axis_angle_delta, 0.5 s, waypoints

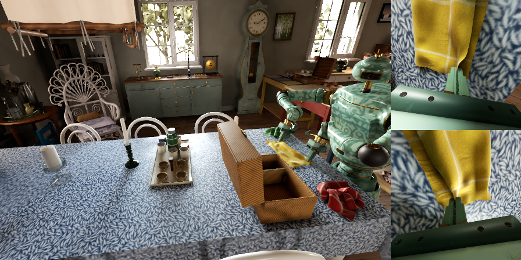R 478 -162 25, 32 3 -95, 94 9 32, 2. L 431 82 23, 32 2 -95, -95 -8 -32, 2. Base. Camera 1157 922 683, -6 -90 -44, -100 9 -3

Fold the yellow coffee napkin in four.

right position: -0.1 0.0 -0.1; gripper: 3.0
left position: 0.0 0.0 -0.1; rotation: 0.07 1.00 0.05 0.6; gripper: 2.2
base: 0.0 0.0 0.0
